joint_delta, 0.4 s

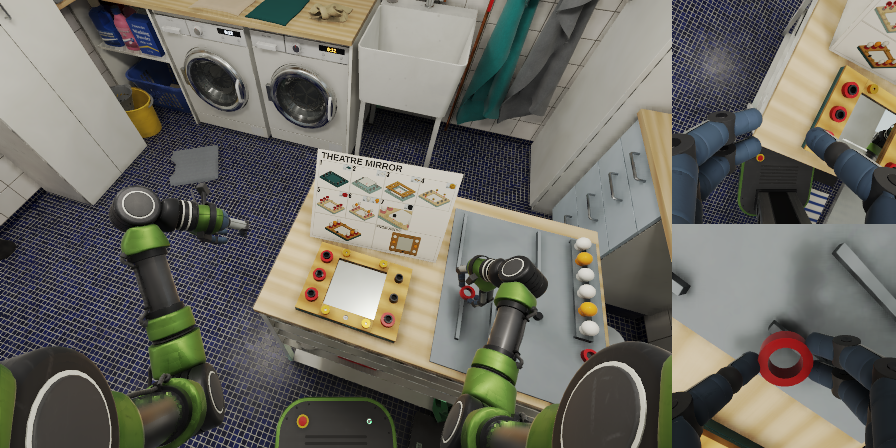R joints 31 -3 92 34 -70 116, 449 -376 73, -3 -2 -100, -89 -46 3, 32, tips 0 -25 145, 12 24 147, -12 24 146. L joints 21 5 115 59 -109 94, 510 249 287, 28 -19 -94, 5 -98 21, 32, tips 0 25 146, 12 -24 147, -12 -24 146. Torso joints 815. Base. Head 0 57. Camera 103 0 967, 54 0 -84, 0 -100 0

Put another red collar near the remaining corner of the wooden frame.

R314485518432595676485t500504499i500495499m500496499 L500500500500500500499t500500500i500500500m500500500
